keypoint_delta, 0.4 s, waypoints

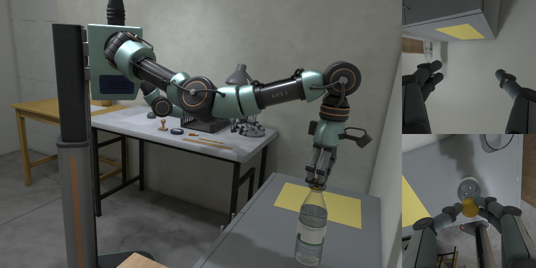R 293 295 648, -1 100 1, -66 0 -75, 20, tips 0 -19 144, 12 15 146, -12 22 146. L 259 379 1343, 55 26 -79, 82 0 57, 90, tips 0 54 146, 12 -53 147, -12 -52 147. Camera 1342, 1 29 96, 100 -5 0

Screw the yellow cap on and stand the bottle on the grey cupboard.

R471516444492499487510499511t500518492i500491497m500480492 L500500500503500503496500498t500500500i500499500m500500500
